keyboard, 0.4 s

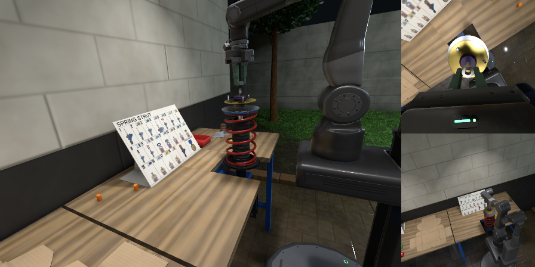R 159 41 801, 0 100 0, 85 0 53, 28. Base. Camera 418, -2 30 95, 100 8 0

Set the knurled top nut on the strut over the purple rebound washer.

> a1 f4 w1 x28
